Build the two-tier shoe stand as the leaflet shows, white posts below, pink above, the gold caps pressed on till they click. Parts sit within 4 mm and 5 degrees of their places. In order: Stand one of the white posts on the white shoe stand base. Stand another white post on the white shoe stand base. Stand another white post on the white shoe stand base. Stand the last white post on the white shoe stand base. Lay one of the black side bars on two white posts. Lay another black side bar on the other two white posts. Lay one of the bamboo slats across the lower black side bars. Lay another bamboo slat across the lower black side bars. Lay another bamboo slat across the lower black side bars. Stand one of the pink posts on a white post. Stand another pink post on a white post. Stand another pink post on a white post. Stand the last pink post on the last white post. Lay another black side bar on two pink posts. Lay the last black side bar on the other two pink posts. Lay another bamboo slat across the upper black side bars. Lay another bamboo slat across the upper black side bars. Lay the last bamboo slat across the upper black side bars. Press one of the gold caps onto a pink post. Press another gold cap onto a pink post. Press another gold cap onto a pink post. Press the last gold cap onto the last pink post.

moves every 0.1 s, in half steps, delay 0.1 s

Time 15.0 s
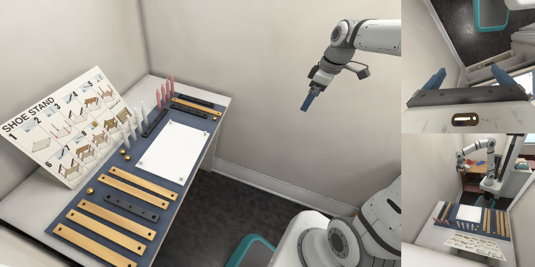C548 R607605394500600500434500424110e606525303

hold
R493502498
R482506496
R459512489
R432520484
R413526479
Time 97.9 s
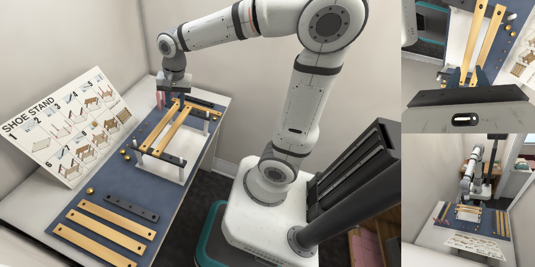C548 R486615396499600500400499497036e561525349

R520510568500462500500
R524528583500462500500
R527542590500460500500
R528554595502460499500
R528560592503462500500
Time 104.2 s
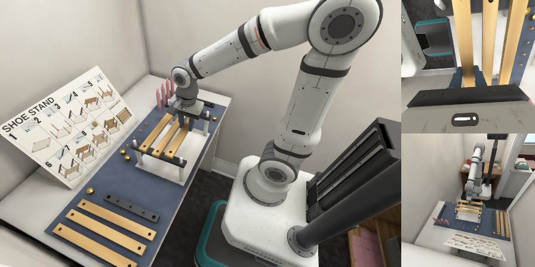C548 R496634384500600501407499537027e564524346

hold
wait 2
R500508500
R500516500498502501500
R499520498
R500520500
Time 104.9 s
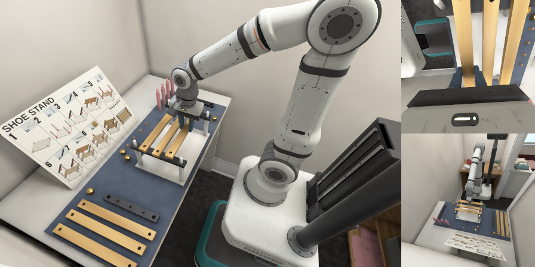C548 R496636384499600501407499538027e563524347

R502522499
R500520500
hold
hold
R500502500
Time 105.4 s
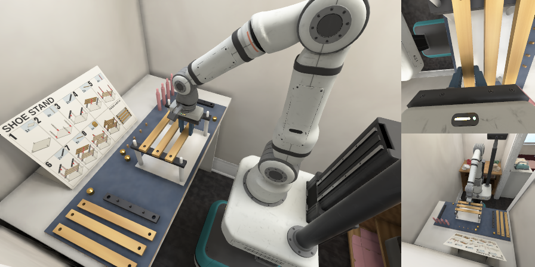C548 R496640384499600501407499538027e560525348

hold
R500502500500500500510
R500502500500500500508
hold
hold
R500498500
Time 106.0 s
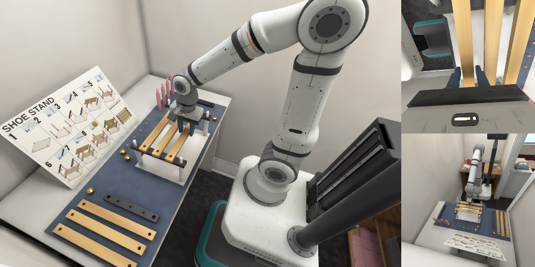C548 R496641384499600501407499538035e560525348

R500488500
R500472500
R500448503
R496426508500500500496
R489412521
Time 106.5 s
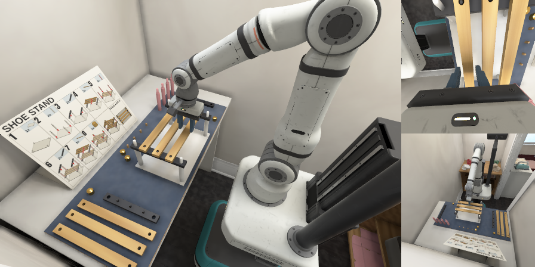C548 R496631385499600501407499538032e565524345

R479412539
R469430557
R459456575
R452488588
R450512595
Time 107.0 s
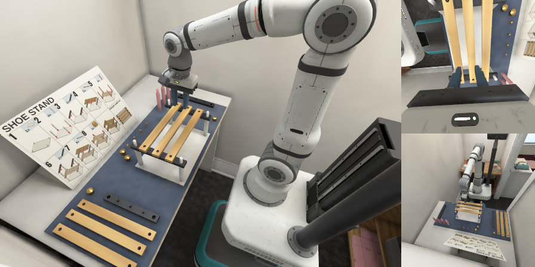C548 R487616400499600500407499538031e559525350

R448528593
R450534592
R450538592
R450538592
R450538592
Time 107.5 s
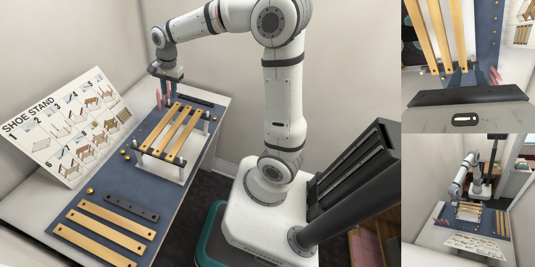C548 R476623421500600500407500538031e544530364

R452538591
R450538592
R452538591
R455536586
R461530574
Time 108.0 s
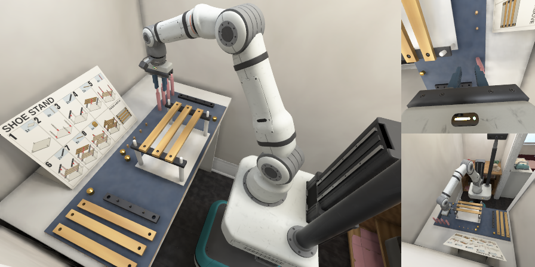C548 R462634447500600500407500538031e526546385

R471520553
R482512532
R491506515
R498502504500498500500
hold
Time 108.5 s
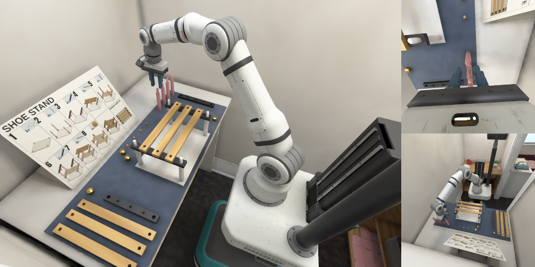C548 R458637455500600500407500537031e521553392

hold
hold
R500512500
R500526500
R500550500
R500566500
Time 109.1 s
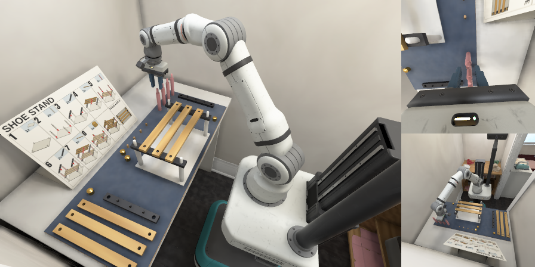C548 R458641455500600500407500537031e521555392

R500572500
R500566500
R500548500
R500528500500500500481
R500514500
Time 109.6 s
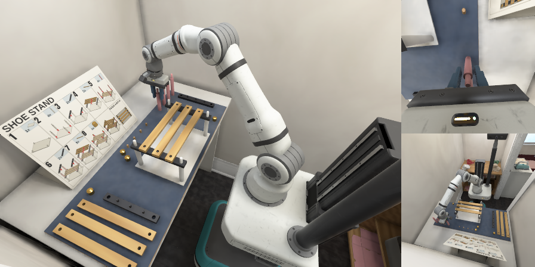C548 R458656455500600500407500537031e518559395

hold
hold
hold
hold
R500500500
R500500500501500502492
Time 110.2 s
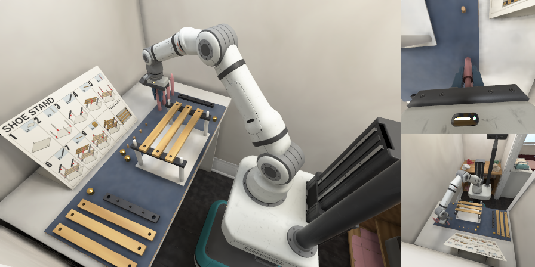C548 R458658455500600500407500537018e517560395

hold
hold
hold
R500486500
R502468499
R502436499
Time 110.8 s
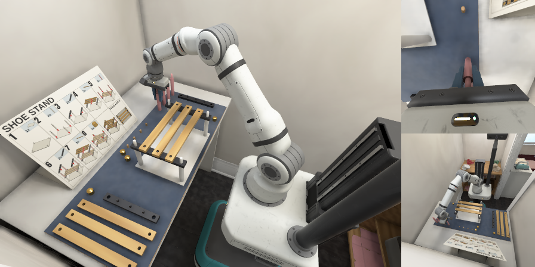C548 R457656455499600501407499537018e518558395

R504412495
R509392488
R514388476
R523388464
R530396451499500498500
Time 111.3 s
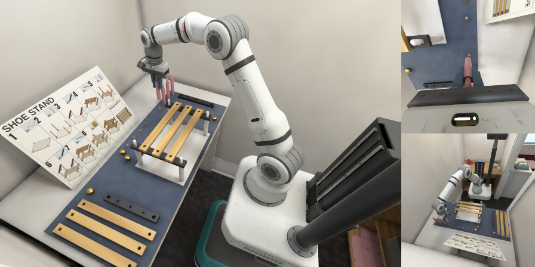C548 R460632452499600501407499537018e525548387

R541406438
R546420429
R548438422
R547456423
R537474441
